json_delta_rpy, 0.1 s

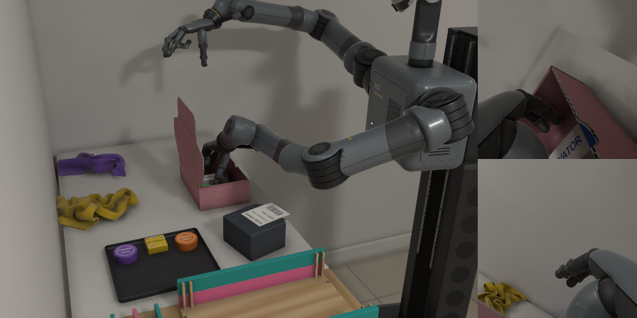R 637 -315 380, 28 27 -92, 92 19 34, 96, tips 17 -13 122, 29 106 123, 6 107 125, -13 40 67. L 583 -212 36, 34 2 -94, -21 98 -6, 84, tips 17 4 124, 28 -96 125, 6 -98 124, -13 -40 67. Base. Camera 723 1223 736, -14 -90 -41, -99 16 0

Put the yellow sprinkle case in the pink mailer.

{"left": {"position": {"x": 0.2, "y": 0.0, "z": 17.7}, "grip": 0.86}}
